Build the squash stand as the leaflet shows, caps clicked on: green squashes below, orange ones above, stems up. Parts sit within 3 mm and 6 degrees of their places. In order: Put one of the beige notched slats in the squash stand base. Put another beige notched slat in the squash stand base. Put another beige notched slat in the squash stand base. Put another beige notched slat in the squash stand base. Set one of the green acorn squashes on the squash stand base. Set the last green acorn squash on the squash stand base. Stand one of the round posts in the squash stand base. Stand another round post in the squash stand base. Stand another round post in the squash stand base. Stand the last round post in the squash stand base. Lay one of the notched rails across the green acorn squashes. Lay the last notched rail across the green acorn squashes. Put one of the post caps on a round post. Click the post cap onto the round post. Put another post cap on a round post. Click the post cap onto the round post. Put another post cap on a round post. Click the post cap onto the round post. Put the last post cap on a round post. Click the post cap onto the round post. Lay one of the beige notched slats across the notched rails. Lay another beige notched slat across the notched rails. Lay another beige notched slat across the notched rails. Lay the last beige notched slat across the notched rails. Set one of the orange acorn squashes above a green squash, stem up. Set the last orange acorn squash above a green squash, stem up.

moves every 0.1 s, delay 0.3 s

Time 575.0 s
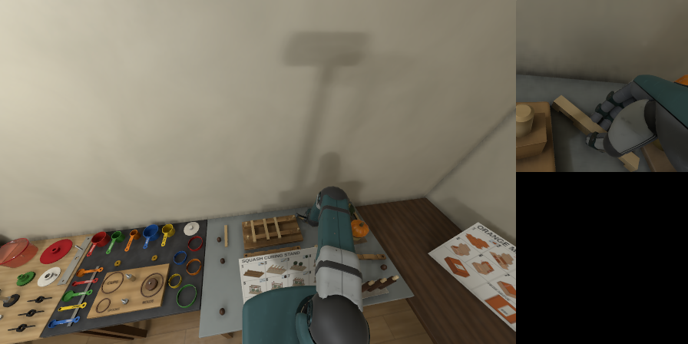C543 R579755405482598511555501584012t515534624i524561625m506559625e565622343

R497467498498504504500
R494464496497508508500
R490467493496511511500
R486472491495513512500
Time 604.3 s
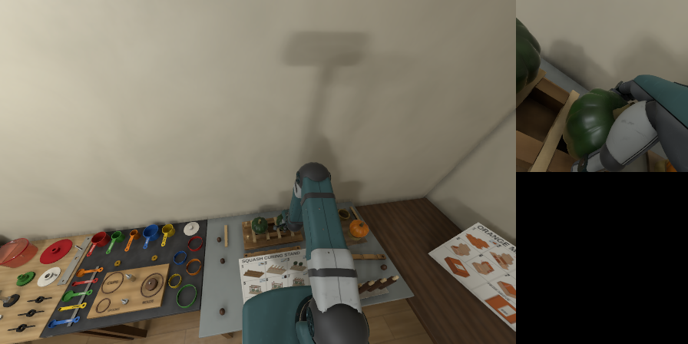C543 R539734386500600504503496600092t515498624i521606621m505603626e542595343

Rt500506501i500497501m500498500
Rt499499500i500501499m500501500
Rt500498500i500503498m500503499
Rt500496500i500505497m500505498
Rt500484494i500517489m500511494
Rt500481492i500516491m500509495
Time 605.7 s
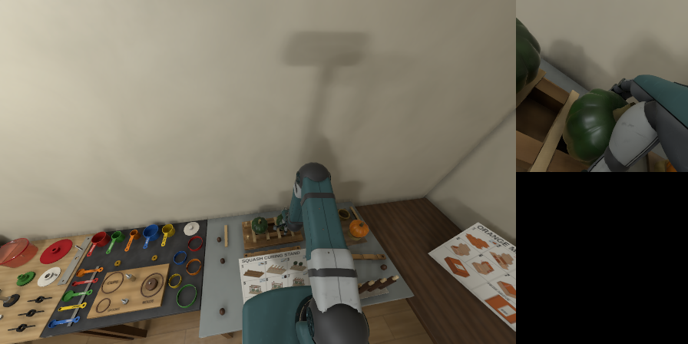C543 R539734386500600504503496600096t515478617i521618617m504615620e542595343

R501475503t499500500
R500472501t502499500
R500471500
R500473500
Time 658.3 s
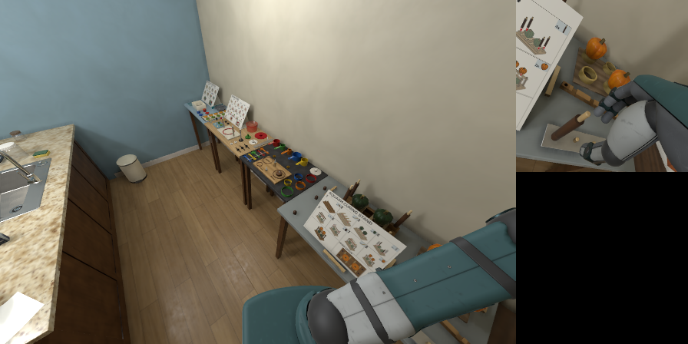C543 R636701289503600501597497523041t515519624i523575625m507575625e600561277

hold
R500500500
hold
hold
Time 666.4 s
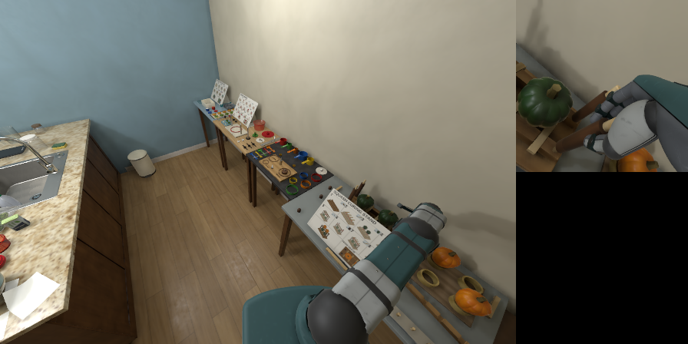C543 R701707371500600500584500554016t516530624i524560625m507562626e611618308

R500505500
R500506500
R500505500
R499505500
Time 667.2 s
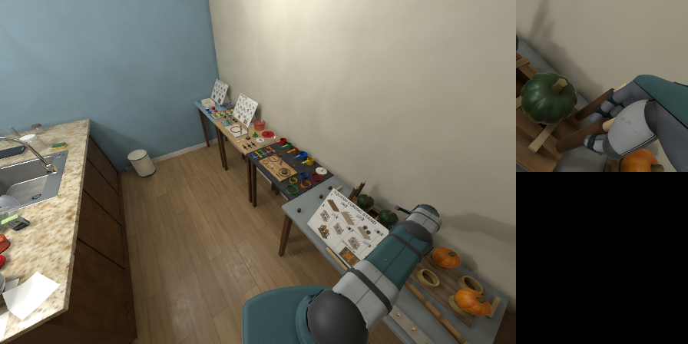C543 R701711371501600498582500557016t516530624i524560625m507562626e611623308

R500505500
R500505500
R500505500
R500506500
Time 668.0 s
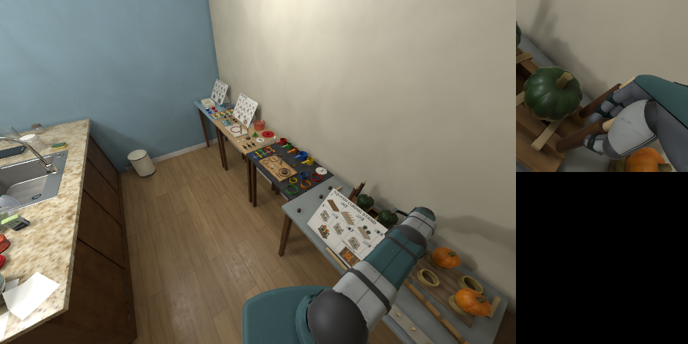C543 R701716371501600498582500557016t516530624i524560625m507562626e611629308

Rt500512497i499495499m500494498
Rt500502500i500499500m500499500
Rt500498500i500502500m500502500
Rt500496500i500504500m500504500
Rt500493500i500508500m500508500
Rt500491499i500511500m500511499
Rt500494499m500507499
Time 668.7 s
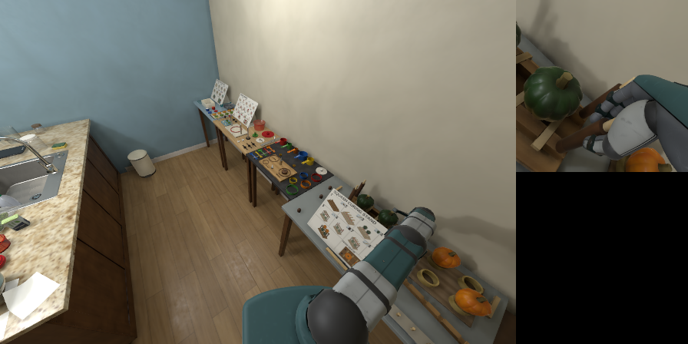C543 R701716371501600498582500557020t516528625i524561625m507563626e611629308

Rt500498500
hold
hold
hold
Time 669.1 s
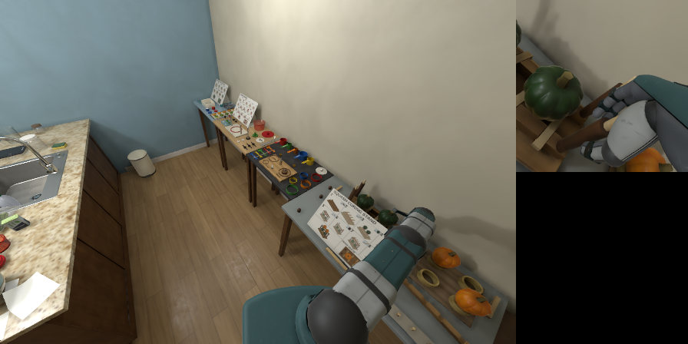C543 R701716371501600498582500557038t515520624i524572625m507573625e611629308

hold
R500493500
R500486500
R500481500
R499479499
R499477500
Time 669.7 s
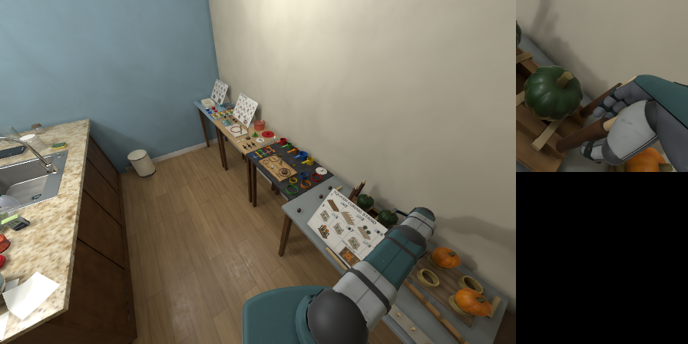C543 R701715371501600498582500557038t515521625i524573625m507573625e611628308

R500477499
R500478493500501500500
R500481485500502500500t500499499
R501489470499503500500
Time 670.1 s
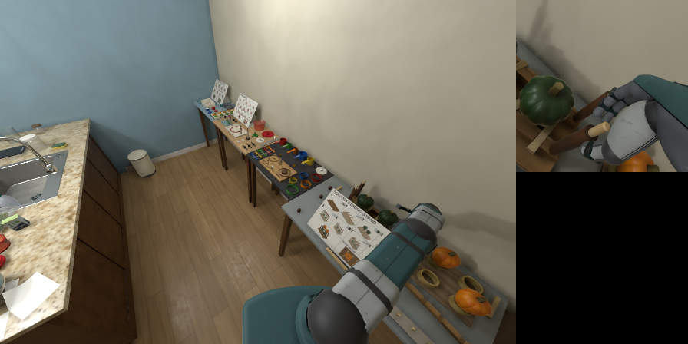C543 R701708371501600499582500557038t515521625i524573625m507573625e611618308

R501498457498503500500t500499500i500501500m500501500
R502507449497503499500
R502513447497503499500t500499500i500502500m500502500
R501518446497503499500t500499500
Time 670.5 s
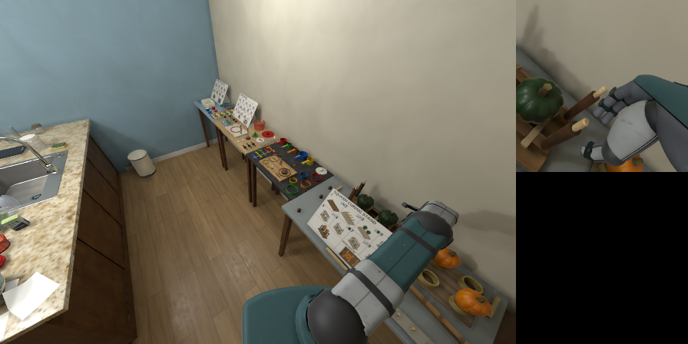C543 R701699364502600498584499555038t515520624i524573625m507573625e612606305

R502520447496503499500t500498500
R502522447496502499500i500501500
R502523448496503499500m500501500
R502525449497503499500
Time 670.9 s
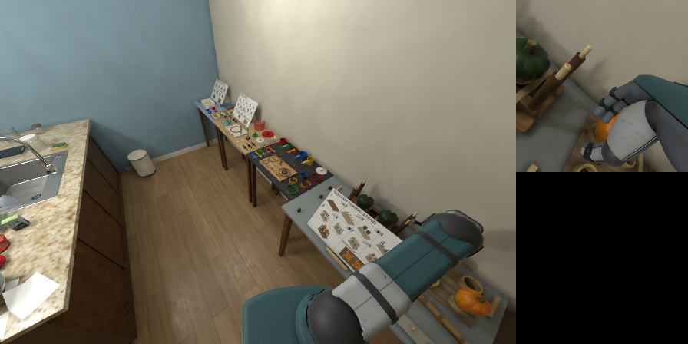C543 R702704343503600494586500551041t515519624i524575625m507575625e614597297

R502526450497503499500
R501528450496502499500
R502530451496502499500
R502532453496502499500
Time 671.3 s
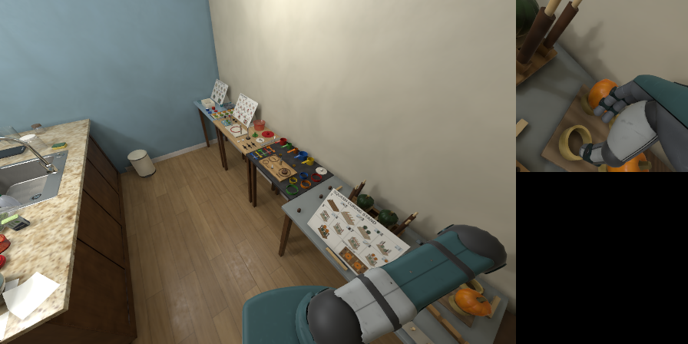C543 R702714321505599489588501547043t515518624i524576625m507576625e617598289

R501535455496502499500
R501539460496501499500
R501541466497501499500
R500537478498501499500
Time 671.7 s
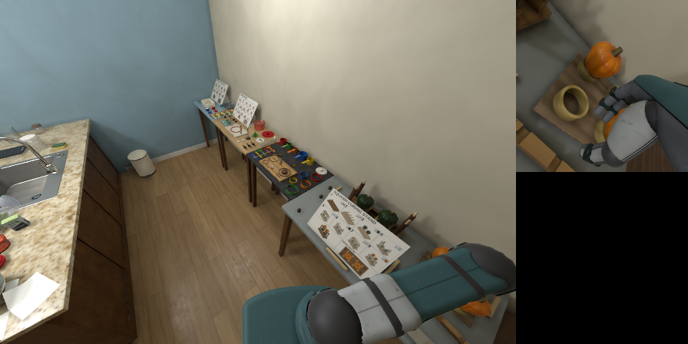C543 R703724303505599484589502545044t515518624i524576625m507576625e621605280

R501528489
R500515496
hold
R500500499
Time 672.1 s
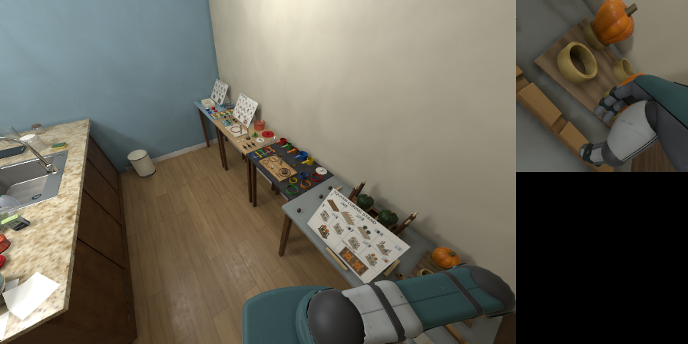C543 R703743287506598479590504543044t515518624i524576625m507576625e624618274

hold
R500502500
R500508500
R499516500
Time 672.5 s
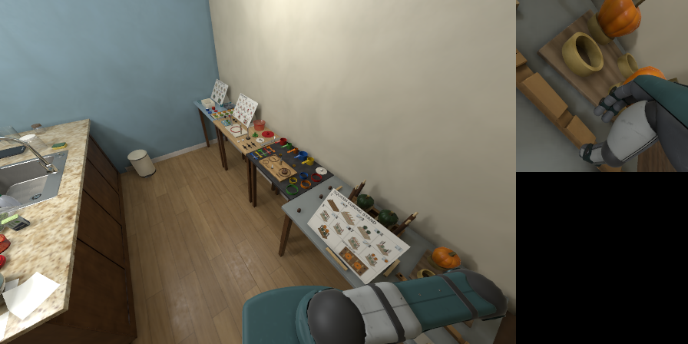C543 R703746286506598479590503542044t515518624i524576625m507576625e624622274

R500520500
R500519500
R500512500
hold
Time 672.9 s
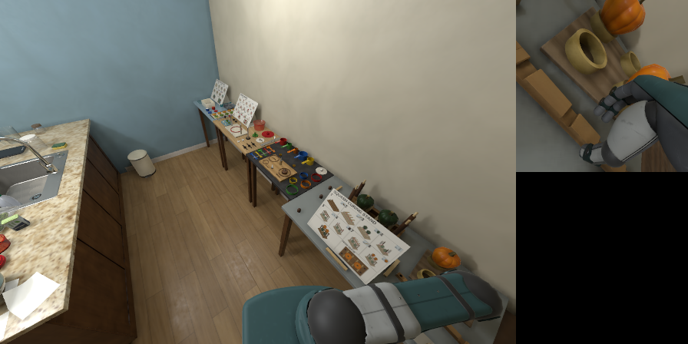C543 R703750286506598479590503542044t515518624i524576625m507576625e624625274

hold
Rt500505500i500496500m500495500
hold
Rt500505500
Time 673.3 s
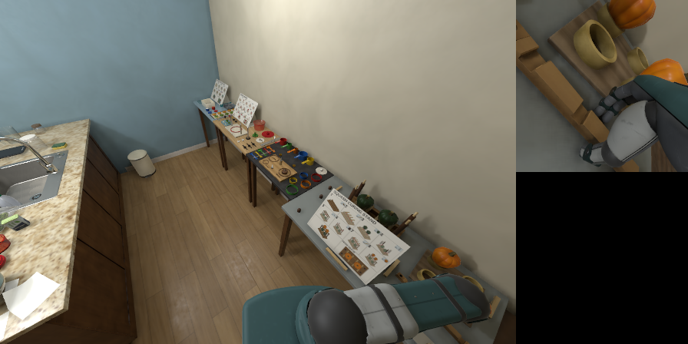C543 R703755286506598479591503542043t515518624i524575625m507576625e624631274

Rt500504500i500496500m500496500
Rt500504500i500496500m500496500
Rt500504500i500496500m500496500
Rt500504500i500496500m500496500
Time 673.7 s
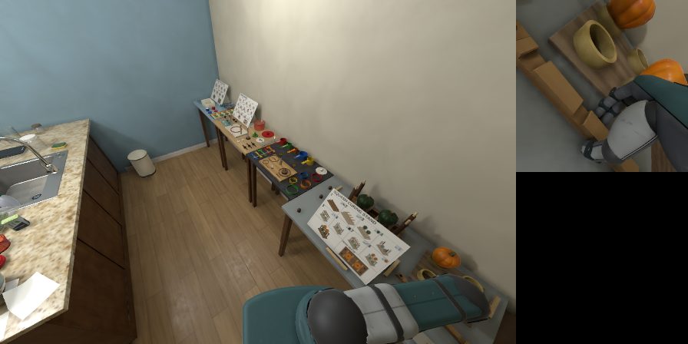C543 R703755286507598479591503542035t515522624i524573625m507572625e623631274

Rt500504500i500496500m500496500
Rt500504500i500496500m500496500
Rt500499500i500496500m500496500
Ri500496500m499500500
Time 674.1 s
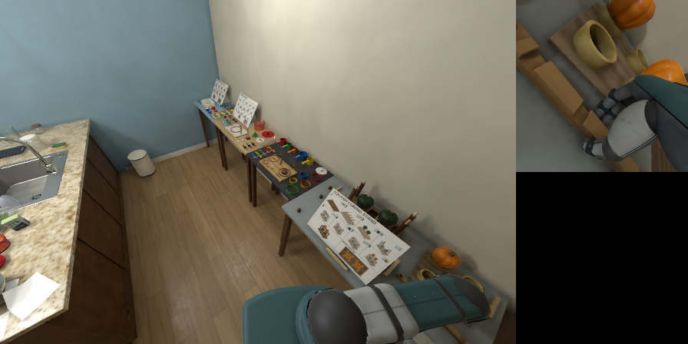C543 R703755286507598479591503542027t516526624i524569625m507567625e623631274

Ri500495500m500501500
Ri500495500
Rt500504499i500499499m500498499
Rt501513497i499496498m500494498
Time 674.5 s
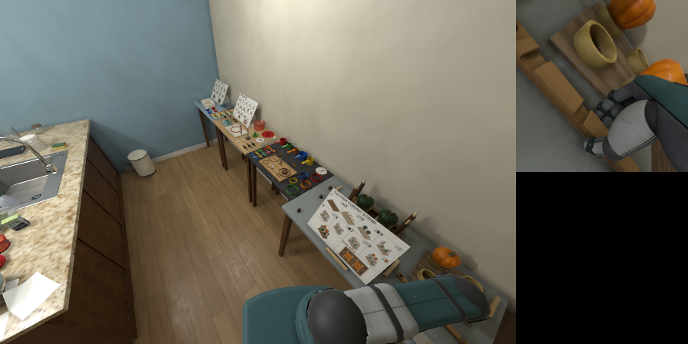C543 R703755286507598479591503542023t515527625i524565625m507564625e623631274

Rt501520494i499493497m499491496
R500500500t502521494i499490497m499491497
Rt501513496i499493498m500494498
Rt501512497m500494498
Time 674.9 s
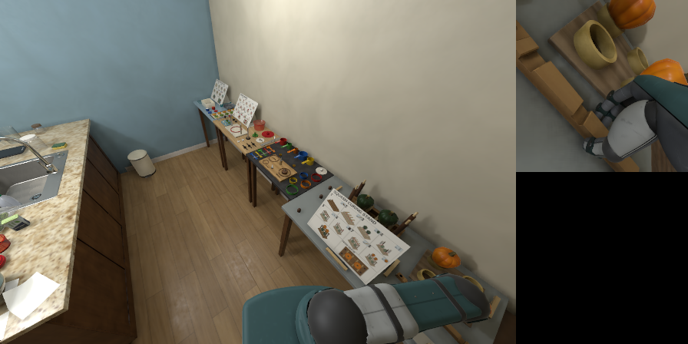C543 R703755286507598479591503542022t515527624i524563625m506564625e623631274

hold
hold
R500494500
R500487500
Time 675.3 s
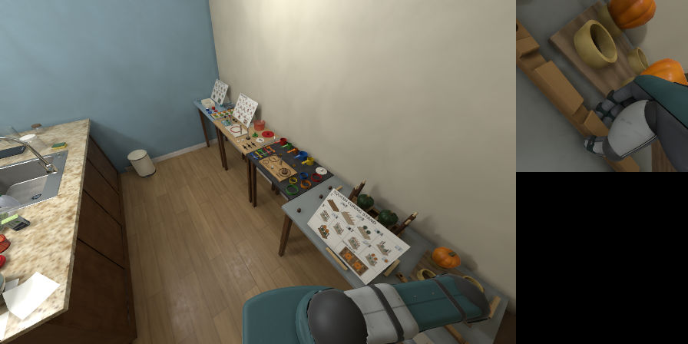C543 R703755286506598479591503542019t515529624i524563625m506563625e623631274

R502477503
R503468507
R505459511500499501500t501515496i499492498m500493497
R506453514500498501500t501517495i499491498m500492497
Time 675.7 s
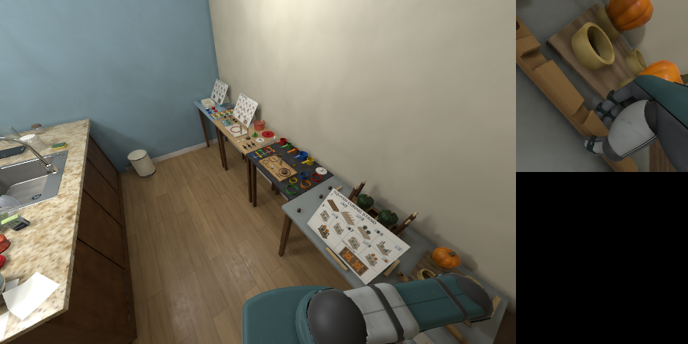C543 R703753286507598479590503542020t515529624i524563625m506563625e624628274

R506451516t502519494i499490497m499491496
R506451516501498500500
R507451517
R508451518500498501500
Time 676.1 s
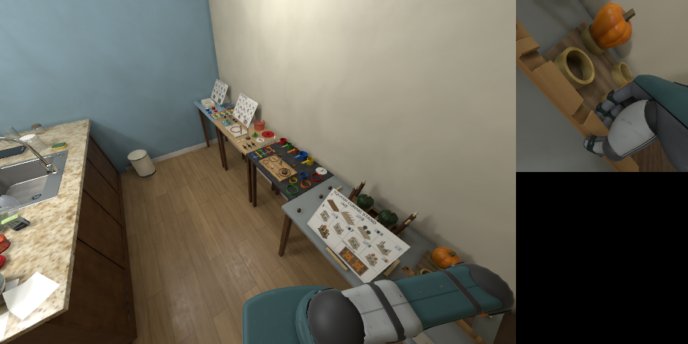C543 R705737290507598480590503544019t515529624i524563625m507563625e624614276

R507452518500498501500
R507452517
R507452518501498500500
R508454519
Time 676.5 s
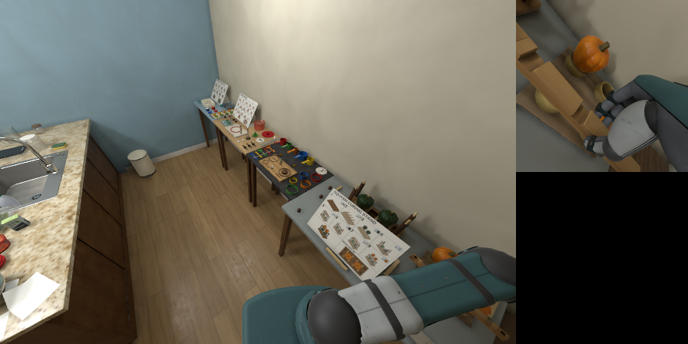C543 R708716297507598480589503546019t515529624i524563625m506563624e621599278

R507461517500498501500
R506471513
R503484508
hold
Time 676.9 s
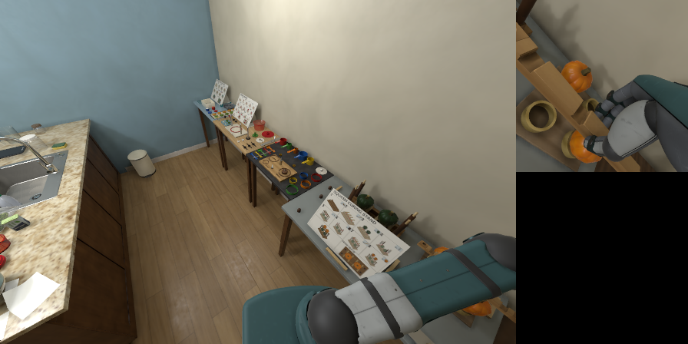C543 R711696305507598482587503549019t515529624i524563625m506563624e617588280

hold
hold
B503500501
B513500504
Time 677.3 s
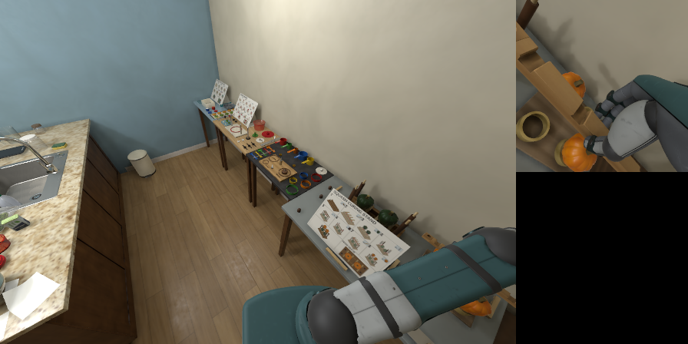C543 R712688308507598482587504550019t515529624i524563625m506563624e615586281

B527500509
B541501514
B551501518
B559501520
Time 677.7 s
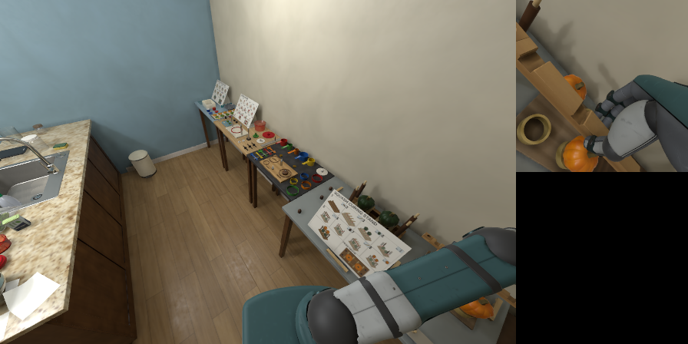C543 R712688309507598482587503550019t515529624i524563625m506563624e615586283

B562501520
B562501521
R499499501 B558501520
B551501518
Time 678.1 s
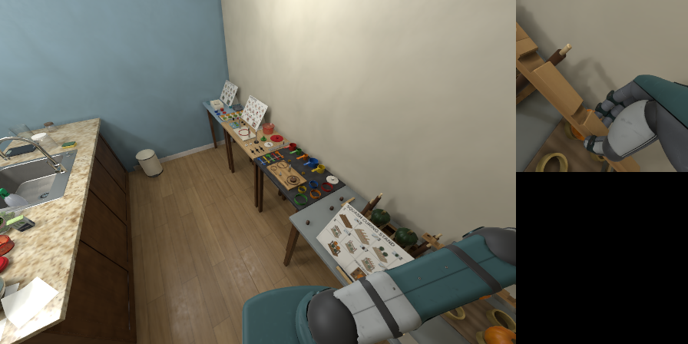C543 R712689308507598482587503550019t515529624i524563625m506563624e615586282

R500499498 B539501513
B526500508
R500499497 B513500503
B510500498
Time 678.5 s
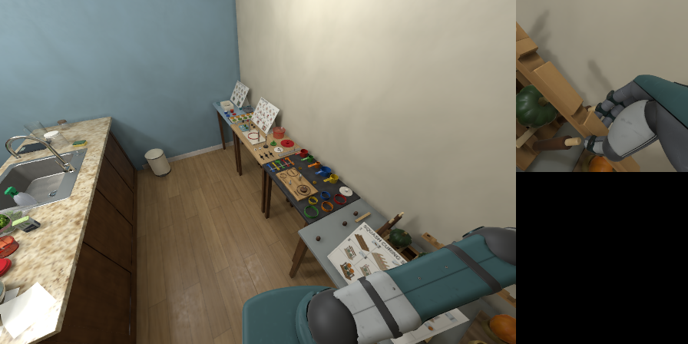C544 R712689308507598481587504550019t515529624i524563625m506563624e615586278

B520500493
B535500488
B548500485
B555499482
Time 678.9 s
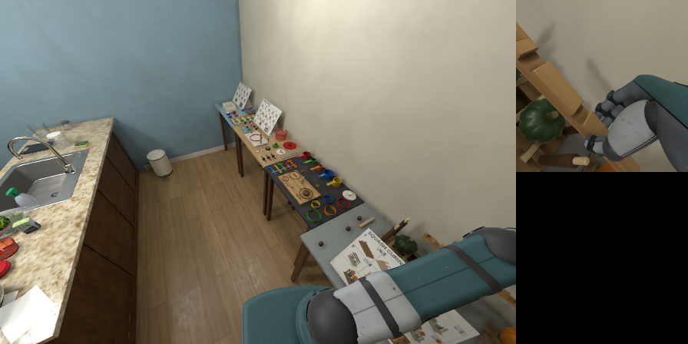C543 R712688309507598482587503550019t515529624i524563625m506563624e615586282

B557499480
B552499483
B542500487
B528500491
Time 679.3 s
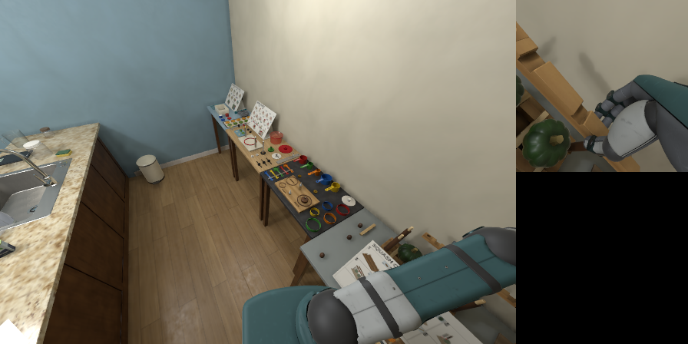C544 R712688308507598482587503550019t515529624i524563625m506563624e615586278

hold
hold
hold
hold
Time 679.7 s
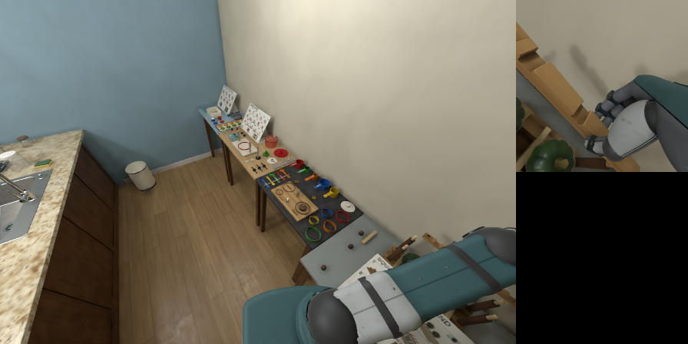C544 R712689308507598481587504550019t515529624i524563625m506563624e615586280

hold
hold
hold
hold
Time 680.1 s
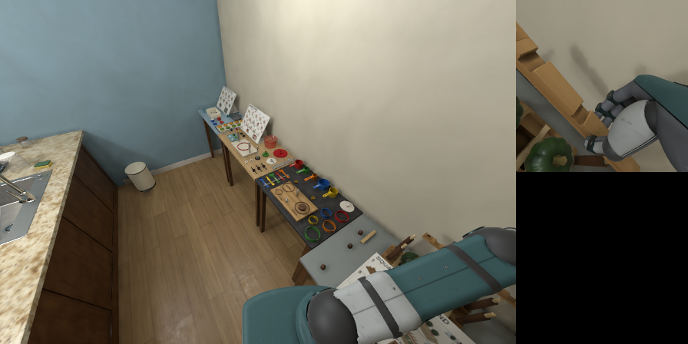C543 R712688308507598482587503550019t515529624i524563625m506563624e615586282

hold
hold
R500495503500500499500t502523492i498489496m500490496
R501492507501499499500t502524492i498488496m500489496
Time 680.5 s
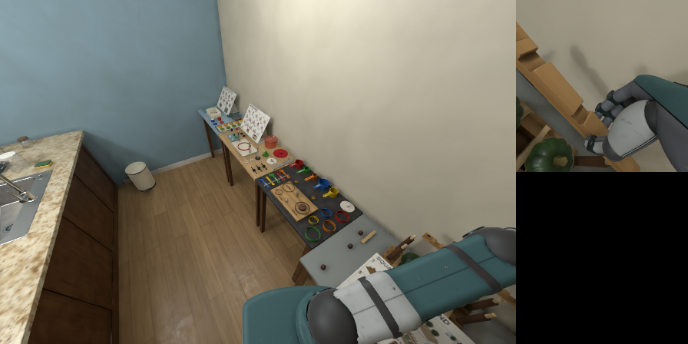C543 R712688308507598482587503550019t515529624i524563625m506563624e615586282

R503500515501499498500t502525491i498487495m500488495
R504512521501498498500i498487496
R504518519501498498500
R502517512t503525491
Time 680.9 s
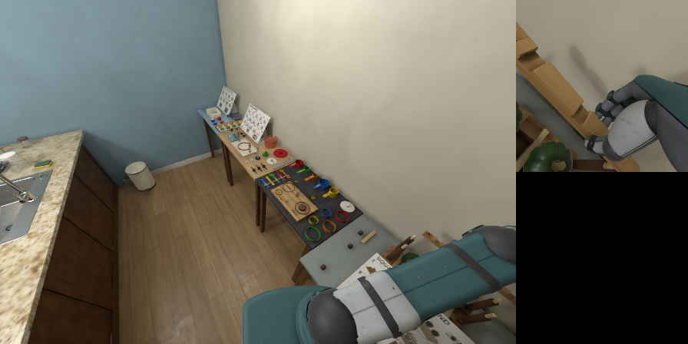C543 R713687311508598482586502550019t515529624i524562625m507563625e615585282

R500509505
hold
R500499501
hold
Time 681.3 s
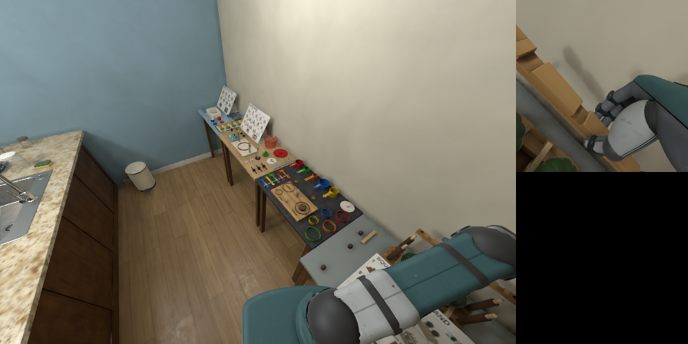C543 R714694317510598484585500552018t515529624i524562625m507563625e616591285

R500501500
R500505500501501501500
R500509501501502502500
R500508501
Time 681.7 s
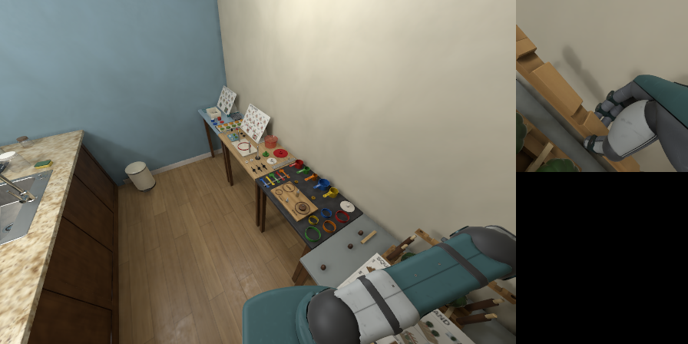C543 R714694317510598484585500552018t515529624i524562625m507563625e617592285

hold
hold
hold
hold
